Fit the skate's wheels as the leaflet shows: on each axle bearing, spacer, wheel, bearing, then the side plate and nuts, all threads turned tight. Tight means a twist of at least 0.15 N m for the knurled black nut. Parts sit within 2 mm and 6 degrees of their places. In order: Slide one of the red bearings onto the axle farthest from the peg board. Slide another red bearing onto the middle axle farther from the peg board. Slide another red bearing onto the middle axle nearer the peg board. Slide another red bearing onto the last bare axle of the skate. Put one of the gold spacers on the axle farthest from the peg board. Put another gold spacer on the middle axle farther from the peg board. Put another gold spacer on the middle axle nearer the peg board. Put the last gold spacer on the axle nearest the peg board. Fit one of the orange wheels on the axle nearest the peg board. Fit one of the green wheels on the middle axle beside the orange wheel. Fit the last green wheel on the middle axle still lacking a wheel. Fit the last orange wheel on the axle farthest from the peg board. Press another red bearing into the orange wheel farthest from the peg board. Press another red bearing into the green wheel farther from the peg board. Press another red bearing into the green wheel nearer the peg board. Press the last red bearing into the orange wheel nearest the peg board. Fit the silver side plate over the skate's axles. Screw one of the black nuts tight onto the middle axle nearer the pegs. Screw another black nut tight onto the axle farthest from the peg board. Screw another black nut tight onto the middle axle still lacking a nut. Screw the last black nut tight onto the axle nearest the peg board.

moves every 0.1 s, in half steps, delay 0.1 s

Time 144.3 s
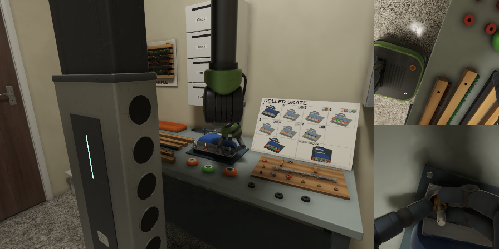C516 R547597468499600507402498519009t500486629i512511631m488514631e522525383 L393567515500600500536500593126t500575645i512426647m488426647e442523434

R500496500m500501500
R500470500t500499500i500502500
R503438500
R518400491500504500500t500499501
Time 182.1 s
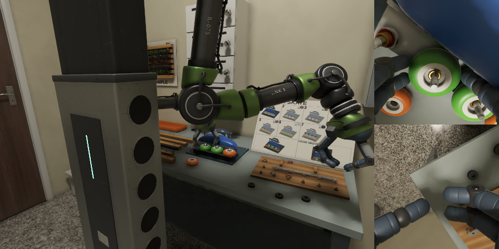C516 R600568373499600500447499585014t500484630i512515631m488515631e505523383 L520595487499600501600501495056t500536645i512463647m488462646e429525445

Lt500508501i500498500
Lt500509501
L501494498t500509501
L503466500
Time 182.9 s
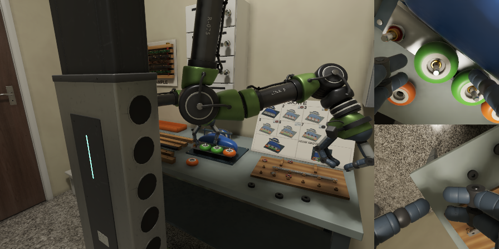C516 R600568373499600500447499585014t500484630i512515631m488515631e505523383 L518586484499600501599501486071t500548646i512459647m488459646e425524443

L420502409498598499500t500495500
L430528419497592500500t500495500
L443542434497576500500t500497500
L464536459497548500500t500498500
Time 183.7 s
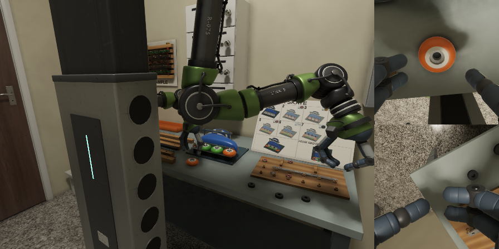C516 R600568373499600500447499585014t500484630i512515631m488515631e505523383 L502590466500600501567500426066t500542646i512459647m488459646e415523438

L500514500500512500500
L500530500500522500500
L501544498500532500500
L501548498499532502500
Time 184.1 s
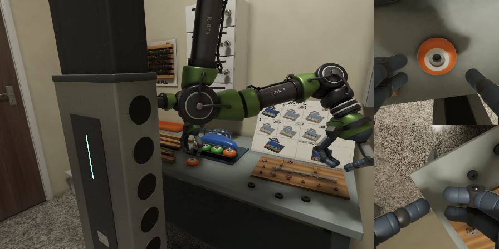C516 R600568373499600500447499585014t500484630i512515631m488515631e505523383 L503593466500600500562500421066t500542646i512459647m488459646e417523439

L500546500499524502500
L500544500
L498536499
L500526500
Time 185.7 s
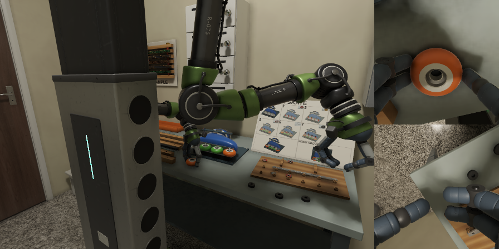C516 R600568373499600500447499585014t500484630i512515631m488515631e505523383 L503604466499600500551500414054t500536646i512465647m488465647e422524441

Lt500487497i500509498m500509498
Lt500475493i500518496m500519496
Lt500466488i500526493m500526493
L498496499t500468488
L498482499i500527493m500527493
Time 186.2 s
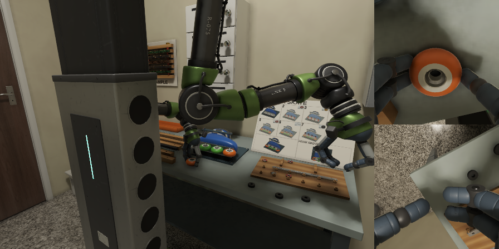C516 R600568373499600500447499585014t500484630i512515631m488515631e505523383 L503604466499600500551500414050t500533645i512466646m488465646e422524441

L497462500501502498500t500469489i500527492
L497430503500504500500m500528492
L498400512500508500500
L497382534500514500500
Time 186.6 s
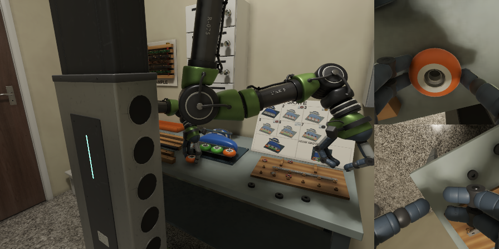C516 R600568373499600500447499585014t500484630i512515631m488515631e505523383 L503599466500600500550500414050t500533644i512466646m488465646e420524441

L495380561501520498500
L491402597506524490500
L490430620510524485500
L490470617504520495500
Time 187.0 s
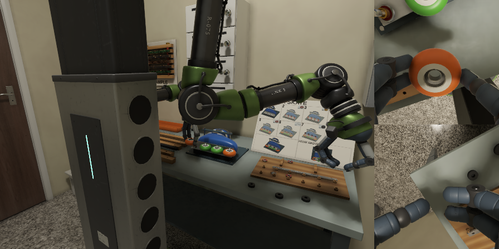C516 R600568373499600500447499585014t500484630i512515631m488515631e505523383 L502578477503600502540500408049t500533644i512466646m488465646e425524442

L492498599495514509500
L497508563493508515500
L497506531
hold
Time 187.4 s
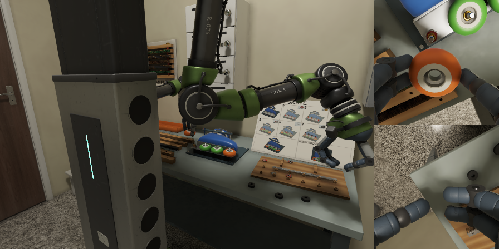C516 R600568373499600500447499585014t500484630i512515631m488515631e505523383 L501576492502600500532500405049t500533644i512466646m488465646e433525448

hold
hold
hold
L500500500
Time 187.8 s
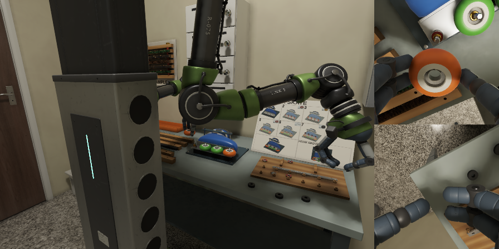C516 R600568373499600500447499585014t500484630i512515631m488515631e505523383 L501577494500600500532500405049t500533644i512466646m488465646e434525449

L507506501
L519516506502500501500
L528526508504500501500
L533532510506500502500
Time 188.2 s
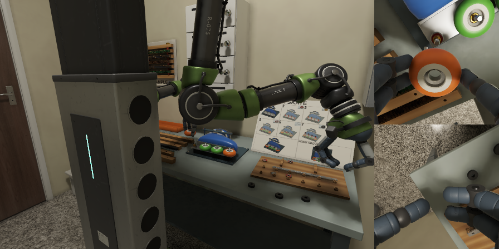C516 R600568373499600500447499585014t500484630i512515631m488515631e505523383 L503578494499600500532500405049t500533644i512466646m488465646e436525451

L528534508
L517534504
L507532501
L501530498
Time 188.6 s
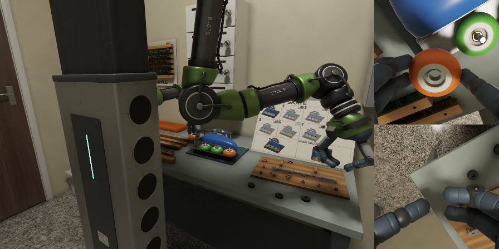C516 R600568373499600500447499585014t500484630i512515631m488515631e505523383 L507584496498600502532503405049t500533644i512466646m488465646e438524453

L498528499
L498526499
L498524499
L498524499
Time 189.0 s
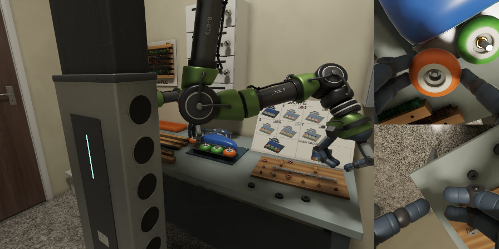C516 R600568373499600500447499585014t500484630i512515631m488515631e505523383 L507589496498600502532503405049t500533644i512466646m488465646e439524453

L498524499
L498526499
L497520500
L496520499
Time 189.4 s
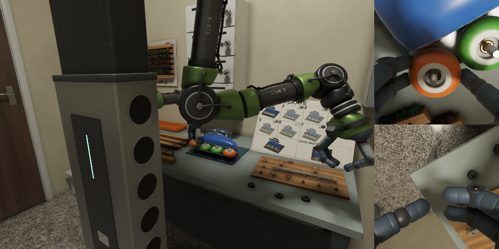C516 R600568373499600500447499585014t500484630i512515631m488515631e505523383 L508592496499600503532503405049t500533644i512466646m488466646e439524454

L496518499t500469489i500527493m500526494
hold
hold
hold
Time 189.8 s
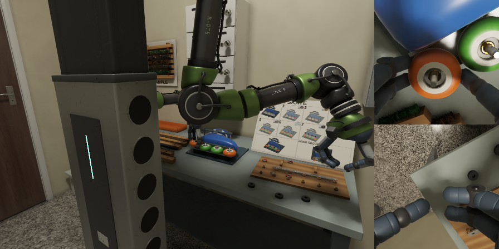C516 R600568372499600500447499585014t500484630i512515631m488515631e505523383 L508593496499600503532503405049t500532644i512466646m488465645e439524454

hold
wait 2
L498508499
L498500499
L498500499
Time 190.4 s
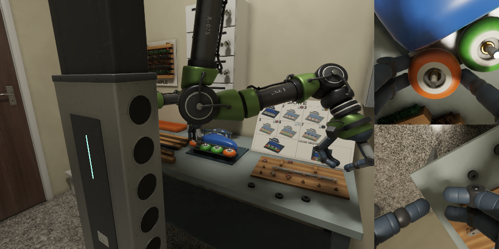C516 R600568372499600500447499585014t500484630i512515631m488515631e505523383 L508593496498600503532503405049t500532644i512466646m488465645e439524454

L496502499
L496508499
L496512499
L497518497
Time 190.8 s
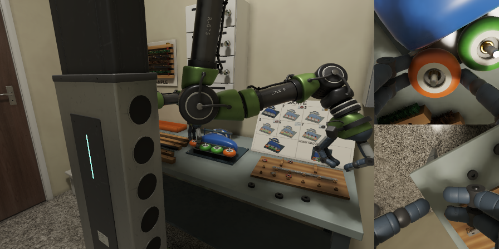C516 R600568373499600500447499585014t500484630i512515631m488515631e505523383 L508593496498600503532503405049t500532644i512466647m488465646e439524454

L496520499
L496520499
L496520499
hold
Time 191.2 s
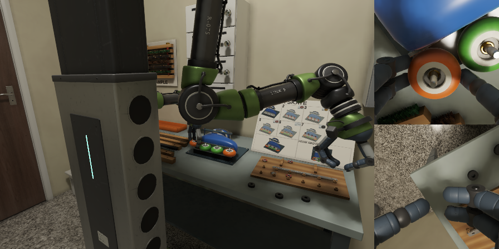C516 R600568372499600500447499585014t500484630i512515631m488515631e505523383 L508593496499600503532503405049t500532644i512466647m488465645e439524454

hold
L498510499
L498500499
hold
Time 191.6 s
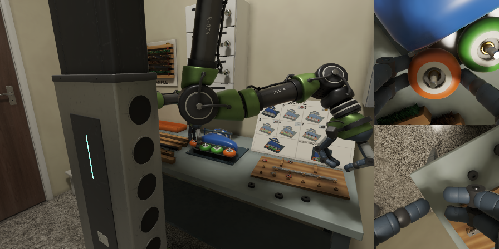C516 R600568372499600500447499585014t500484630i512515631m488515631e505523383 L508593496498600503532503405049t500532644i512466647m488465645e439524454

L496502499
L497504500
L497506500
L497508500
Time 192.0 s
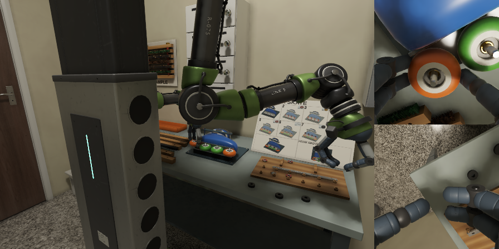C516 R600568373499600500447499585014t500484630i512515631m488515631e505523383 L508593496498600503532503405049t500532644i512466647m488465646e439524454

L496506499
L494506498
L495506496
L500506497
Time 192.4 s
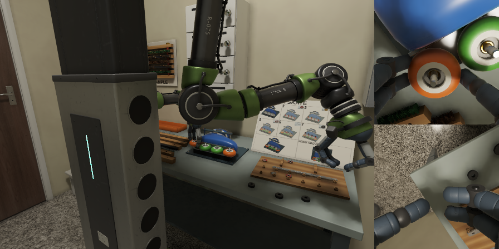C516 R600568373499600500447499585014t500484630i512515631m488515631e505523383 L508593495499600503532503405049t500532644i512466647m488465646e439524454

hold
L500506500
L496508502
L496510502
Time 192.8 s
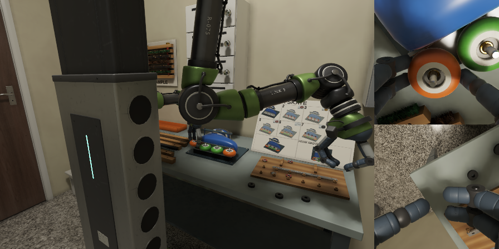C516 R600568373499600500447499585014t500484630i512515631m488515631e505523383 L508593495498600503532503405049t500532644i512466647m488465646e439524454

L496512499
L496516499
L496520499
L496520499
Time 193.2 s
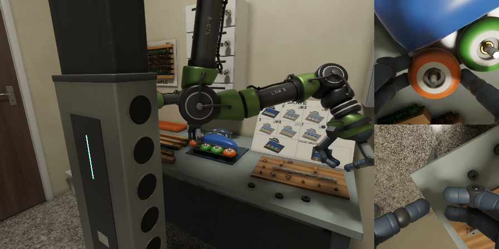C516 R600568372499600500447499585014t500484630i512515631m488515631e505523383 L508593496499600503532503405049t500532644i512466647m488465645e439524454

hold
hold
L498510499
L498502499
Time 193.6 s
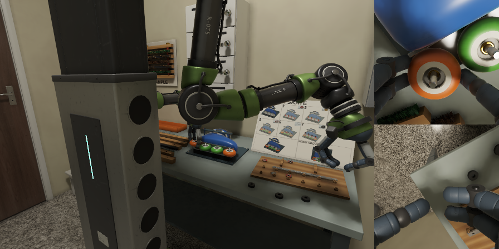C516 R600568372499600500447499585014t500484630i512515631m488515631e505523383 L508593496498600503532503405049t500532644i512466647m488465645e439524454

L498500499
L496502499
L497504500
L496506502
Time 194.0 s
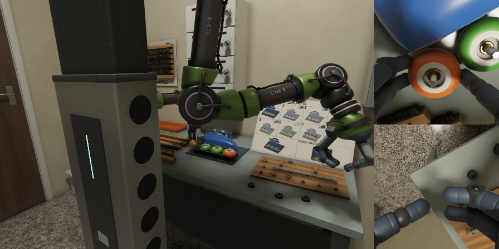C516 R600568373499600500447499585014t500484630i512515631m488515631e505523383 L508593496498600503532503405049t500532644i512466647m488465646e439524454

hold
L493506499
L495506496
L497506495
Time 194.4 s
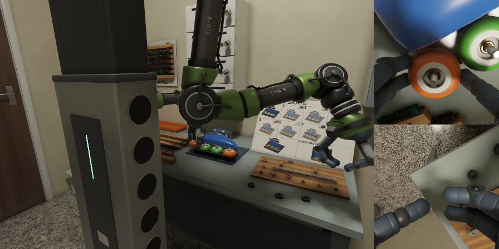C516 R600568372499600500447499585014t500484630i512515631m488515631e505523383 L508593496498600503532503405049t500532644i512466647m488465646e439524454

L503502497
L503500500
L502498501
L500500503
